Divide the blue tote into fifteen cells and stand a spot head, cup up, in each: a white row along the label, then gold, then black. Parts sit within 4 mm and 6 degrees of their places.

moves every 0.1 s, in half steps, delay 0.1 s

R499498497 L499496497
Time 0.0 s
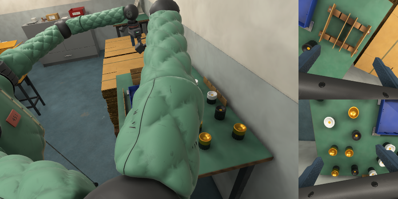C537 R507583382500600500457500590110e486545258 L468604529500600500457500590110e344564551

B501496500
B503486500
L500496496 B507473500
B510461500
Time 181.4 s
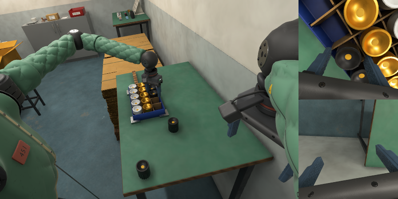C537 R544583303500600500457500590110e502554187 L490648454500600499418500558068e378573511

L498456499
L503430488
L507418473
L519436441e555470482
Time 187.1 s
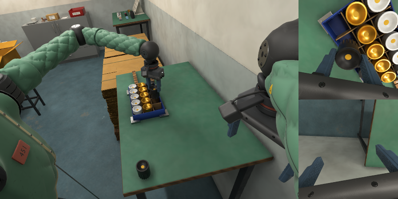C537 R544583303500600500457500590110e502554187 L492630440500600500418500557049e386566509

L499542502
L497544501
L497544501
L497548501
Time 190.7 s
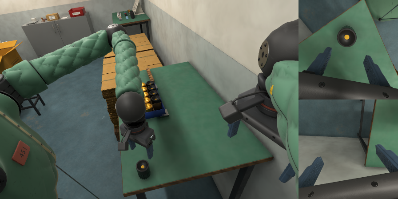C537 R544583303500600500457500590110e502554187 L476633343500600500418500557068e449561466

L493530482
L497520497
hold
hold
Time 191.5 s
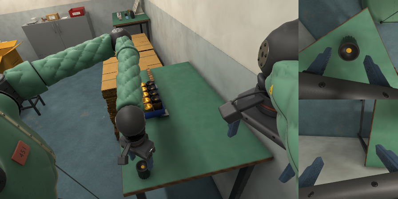C537 R544583303500600500457500590110e502554187 L476641338500600500418500557068e454565461

L498534504
L497528501
L498516499
L498506499
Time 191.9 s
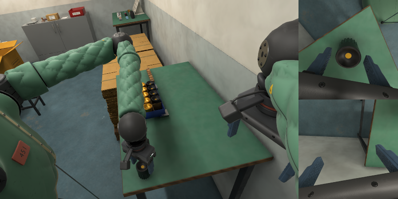C537 R544583303500600500457500590110e502554187 L475648339500600500418500557068e454570461

L497500501
hold
hold
L497498501500502500460
L497498501500502500460
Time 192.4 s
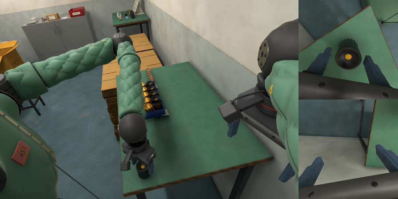C537 R544583303500600500457500590110e502554187 L476648339500600500418500557068e454571461

L497496501500500500460
L498496499501500498460
L498494499501500498490
L497474501500500500490
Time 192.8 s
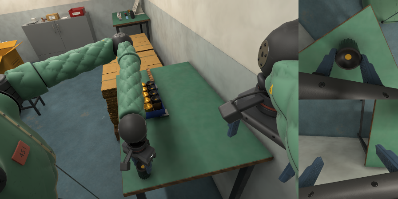C537 R544583303500600500457500590110e502554187 L476648339500600500418500558049e454571460

L499450508500500500490e493470506
L503428528
L509418551
L514428580
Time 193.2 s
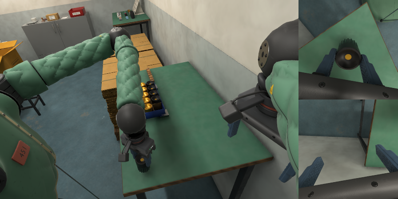C537 R544583303500600500457500590110e502554187 L476638342500600500418500558049e452565463

L518450601
L520474611
L524486612e424500572
L522494612e424502566
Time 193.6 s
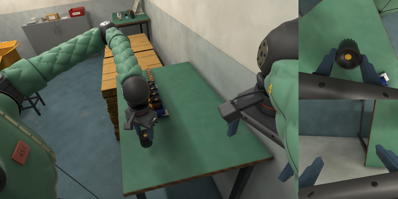C537 R544583303500600500457500590110e502554187 L481629363500600500418500558049e437560478

L522496612
L522496612
L522496612
L521496613
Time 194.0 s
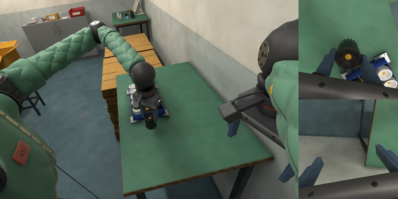C537 R544583303500600500457500590110e502554187 L486629387500600500418500558049e421561491

L521498613e435512540
L522498612e440504533
L523498610
L518498595
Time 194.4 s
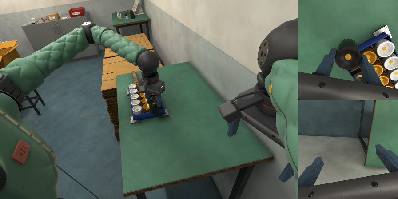C537 R544583303500600500457500590110e502554187 L491629411500600500418500558049e406562501

L515498578
L508502553
L504506532
L501504513
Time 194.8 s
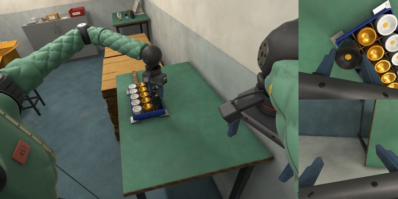C537 R544583303500600500457500590110e502554187 L494630425500600500418500558049e397564505

hold
hold
L497514501
L497532501
L497542503e510518498
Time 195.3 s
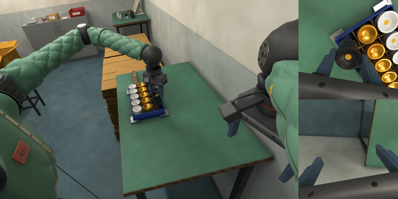C537 R544583303500600500457500590110e502554187 L494633426500600501418500558049e396567505

L499540502
L497544501
L498548499
L498540499
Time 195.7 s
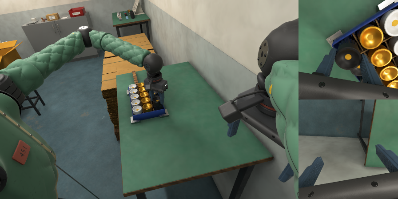C537 R544583303500600500457500590110e502554187 L494641426500600501418500558049e397569505

L497524501
L496512500
hold
hold
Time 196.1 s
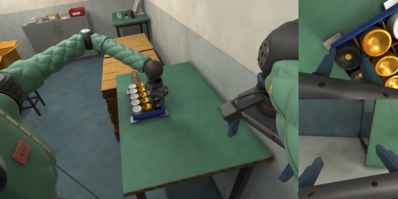C537 R544583303500600500457500590110e502554187 L494647426500600500418500558049e398572505

L497498501498500499519
hold
hold
hold
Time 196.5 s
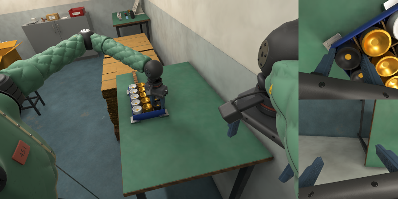C537 R544583303500600500457500590110e502554187 L494647426500600500418500558063e397573505

L498498499
hold
L497486501
L497464501
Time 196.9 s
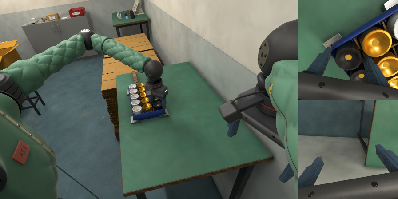C537 R544583303500600500457500590110e502554187 L494648426500600500418500558068e397573505

L492434499e501470498
L484408496e496456498
L466398492
L442408484
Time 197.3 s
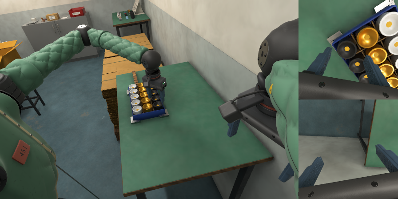C537 R544583303500600500457500590110e502554187 L491630425501600500418501558068e394564506

L419422476
L405438473e459476511
L407458473e461482510
L415470475e463488510
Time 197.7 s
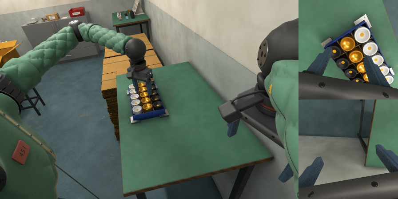C537 R544583303500600500457500590110e502554187 L476618420501600500418501558068e387560508

L434484481
L453490487
L473496493
hold
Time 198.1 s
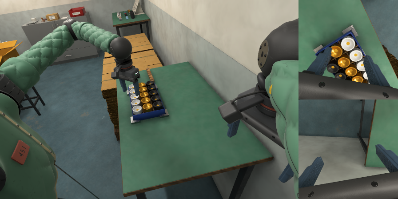C537 R544583303500600500457500590110e502554187 L464615416501600500418501558068e379558510

L496498500
hold
hold
hold
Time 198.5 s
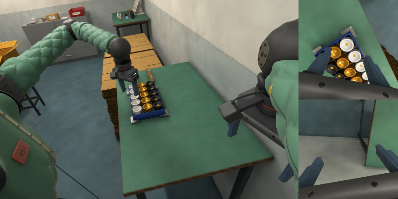C537 R544583303500600500457500590110e502554187 L463615416501600500418501558068e379558510

hold
hold
hold
hold
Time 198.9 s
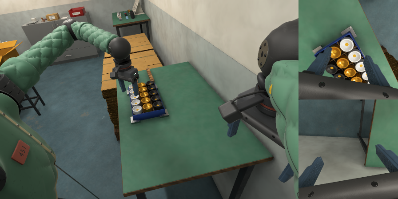C537 R544583303500600500457500590110e502554187 L463615416500600500418501558068e379558510

done
